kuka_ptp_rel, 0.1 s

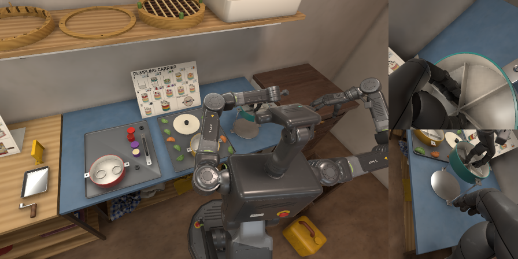R joints 121 85 -92 89 125 -96 -56, 371 -446 271, 0 0 -100, 34 94 0, 96, tips 15 -12 123, 21 106 124, 4 106 125, -13 107 122, -28 104 102. L joints 104 -8 -90 73 63 -93 94, 516 -137 187, 1 0 -100, -97 -22 -1, 25, tips 14 -24 125, 23 -63 126, 7 -65 126, -10 -43 56, -22 -42 51. Torso joints 261. Base. Camera -262 324 985, 62 -10 -78, -9 -99 5

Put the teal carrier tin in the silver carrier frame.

L: PTP_REL {A1 -0.20, A2 0.18, A3 -0.12, A4 0.38, A5 -0.15, A6 0.03, A7 0.25}
L: GRIP(10.4)
